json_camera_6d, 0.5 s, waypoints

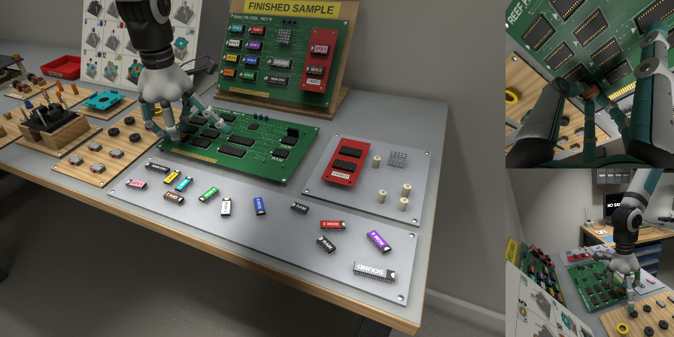R -162 -80 705, 7 77 64, -47 59 -66, 22, tips 0 -19 146, 106 -34 136, 11 15 146, -11 15 146, -100 -33 138. Camera 406, -7 -77 -64
{"arm": {"position": [-0.162, -0.080, 0.705], "rotation": [0.882, 0.251, -0.400, -0.467, 0.591, -0.658], "gripper": 0.022, "thumb": [0.000, -0.019, 0.146], "index": [0.106, -0.034, 0.136], "middle": [0.011, 0.015, 0.146], "ring": [-0.011, 0.015, 0.146], "little": [-0.100, -0.033, 0.138]}}

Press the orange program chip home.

{"arm": {"position": [-0.163, -0.086, 0.699], "rotation": [0.882, 0.251, -0.400, -0.467, 0.591, -0.658], "gripper": 0.022, "thumb": [0.000, -0.020, 0.146], "index": [0.113, -0.037, 0.130], "middle": [0.012, 0.015, 0.147], "ring": [-0.011, 0.016, 0.146], "little": [-0.113, -0.037, 0.129]}}
